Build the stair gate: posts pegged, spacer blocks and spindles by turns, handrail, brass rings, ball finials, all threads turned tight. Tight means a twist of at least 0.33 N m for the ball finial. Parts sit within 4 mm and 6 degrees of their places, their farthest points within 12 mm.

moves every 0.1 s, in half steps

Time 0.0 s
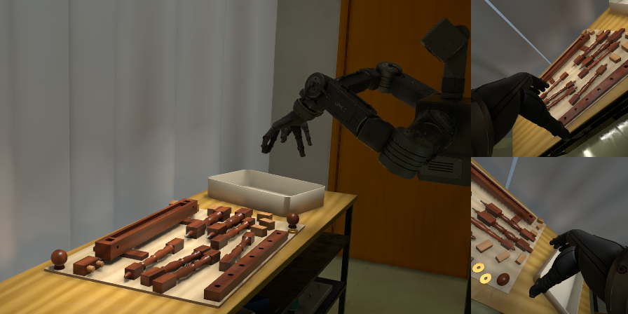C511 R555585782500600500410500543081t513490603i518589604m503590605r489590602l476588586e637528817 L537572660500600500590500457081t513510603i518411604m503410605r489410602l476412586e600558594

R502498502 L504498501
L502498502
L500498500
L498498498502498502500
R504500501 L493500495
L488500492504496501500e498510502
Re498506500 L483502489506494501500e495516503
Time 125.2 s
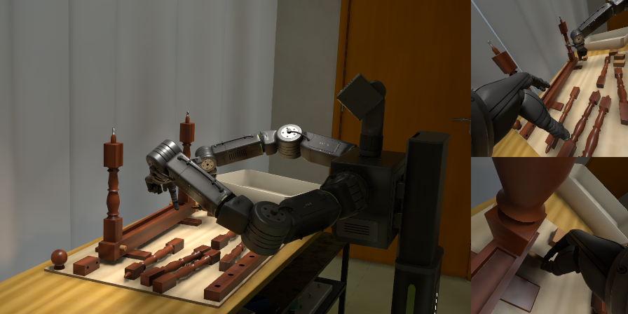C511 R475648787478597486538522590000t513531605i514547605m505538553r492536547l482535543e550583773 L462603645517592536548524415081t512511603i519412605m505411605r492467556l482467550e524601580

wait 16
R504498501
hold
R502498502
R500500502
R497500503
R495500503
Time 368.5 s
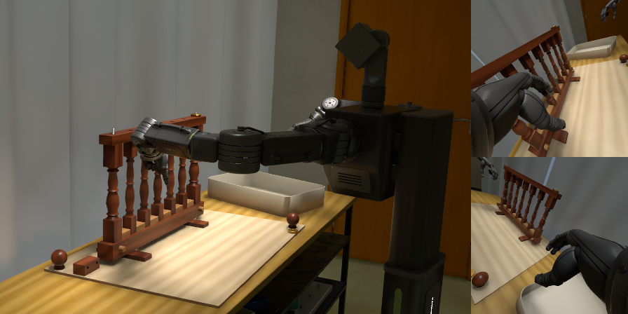C511 R562594820477592468403475499050t512508605i520570605m505570605r492534555l482533550e658561797 L456594675524592530527523407058t513496605i520426606m505426605r492466556l482467550e506560591

B502481446
B502486461
B501492478
hold
hold
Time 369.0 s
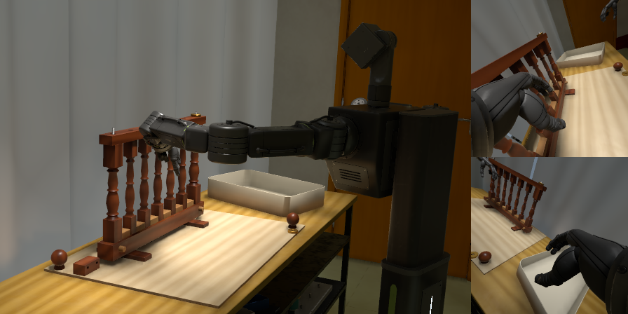C511 R585594830473592471404475511050t512508605i520570605m505570605r492534555l482533550e676561795 L461594700528592527516523404058t513496605i520426605m505426605r492466556l482467550e499560610

hold
hold
hold
hold
hold
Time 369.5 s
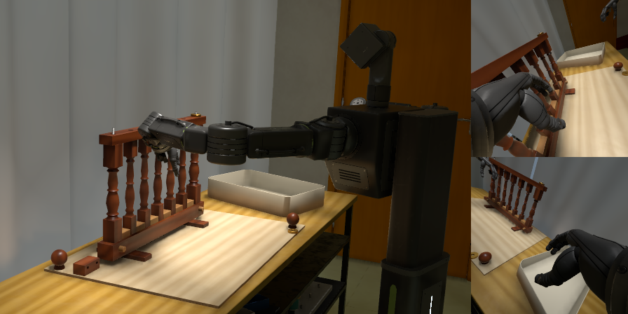C511 R584594830473592471404475511050t512508605i520570605m505570605r492534555l482533550e675561795 L460594699528592527516524404058t513496605i520426606m505426605r492466556l482467550e499560609

hold
hold
L528512516496494501500t500495500i500504500m500505500
L557524537493488504500
L589538558491480504500t500495500i500504500m500505500
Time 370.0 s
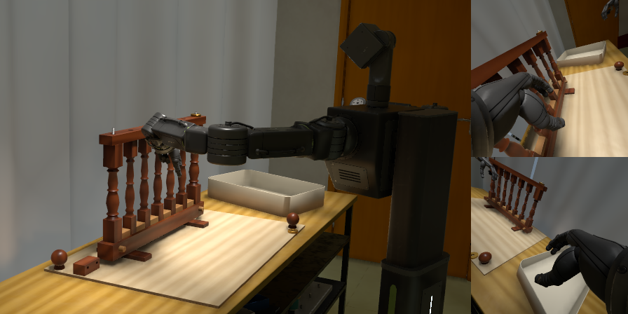C511 R584594830473592471404475511050t512508605i520570605m505570605r492534555l482533550e675561795 L463596701527593526518522404051t513493605i520429606m505429605r492466556l482467550e500560609

L608544571489476505500t500498500i500501500m500501500
L617548577489474506500t500491499i499504499m500504499r500500499l500500499
L620550580489474506500t500498500i500501500m500501500r500501500l500500501
L622550582489474506500t500491499i500505500m500506499r500500499l500500499
L622550582489474505500t500503500i500500501m500499500r500500501l500500501e458496569
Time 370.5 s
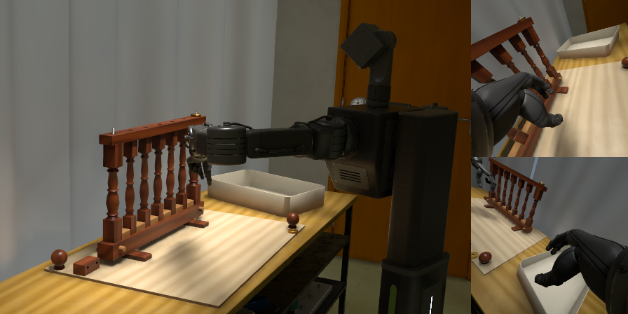C511 R584594830473592471404475511050t512508605i520570605m505570605r492534555l482533550e675561795 L485606715518596521534514407041t513486604i520432605m505433605r492466555l482467550e498561611

L622550582489472505500e447498594
L620550580489472506500i500498500e442504619
L618550581491472506500e444512645
L618548583492470508500
L618548583491470506500
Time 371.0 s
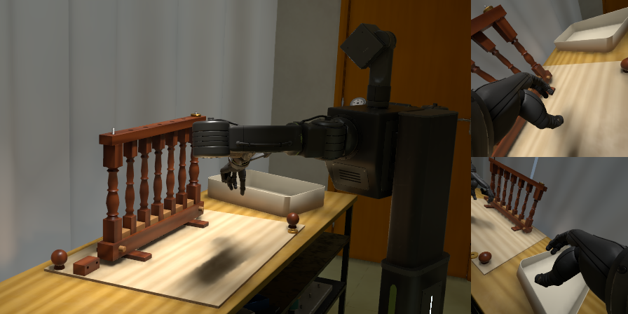C511 R584594830473592471404475511050t512508605i520570605m505570605r492534555l482533550e675561795 L509617731511598515550507414045t513489604i520432606m505432605r492466556l482467550e488562635

L618548583491470506500
L620548582491472506500e507522718
L622550580489472505500e533500728
L622552580487474505500e564462738
L620552580487474507500e596436733
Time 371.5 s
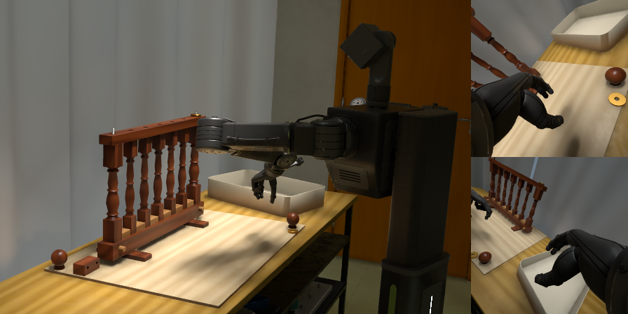C511 R584594830473592471404475511050t512508605i520570605m505570605r492534555l482533550e675561795 L532628748506600508566503425045t513489604i520431606m505432605r492466556l482467550e490565678

L617552579487474507500e630432721
L615554575490474508500e646454691
L598564563491478506500e634494645
L576576547493482504500e606532600
Re497498505 L545578527e565554555
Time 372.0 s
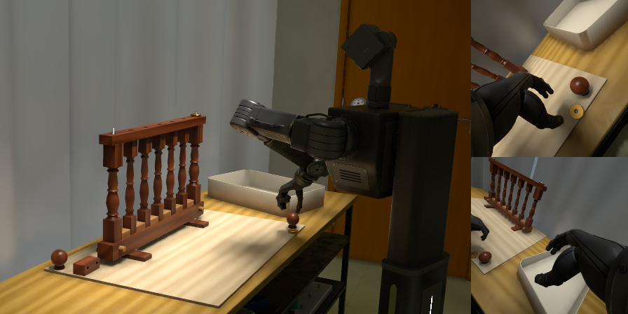C511 R584594830473592471404475511050t512508605i520570605m505570605r492534555l482533550e676561795 L553640762500600501577500437045t513489604i520431606m505432605r492466556l482467550e514558713

L523570511e534560525
L509548502
hold
hold
hold
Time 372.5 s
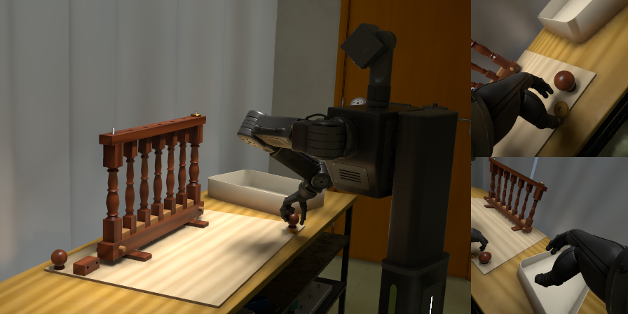C511 R584594830473592471404475511050t512508605i520570605m505570605r492534555l482533550e675561795 L556650764500600500579500438045t513489604i520431606m505432605r492466556l482467550e519566717

hold
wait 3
L499498496
L499498494
hold
hold
